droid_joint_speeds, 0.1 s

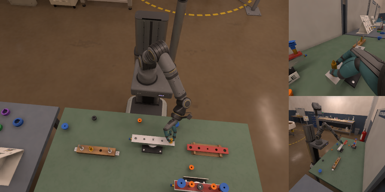R joints -20 26 21 117 85 -58 15, 521 180 111, 72 26 -64, 36 -93 3, 3, tips 13 29 104, 13 52 105, 6 37 55. Torso joints 536. Base. Camera 900 58 1109, -54 -5 -84, -11 99 1

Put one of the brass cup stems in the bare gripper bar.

[0.00, 0.00, 0.00, 0.00, 0.00, 0.00, 0.00, 1.00, 0.001, -0.016, 0.007, -0.006, 0.009, 0.005, 0.000, 0.000, 0.000, 0.000, 0.000, 0.000, 0.00]
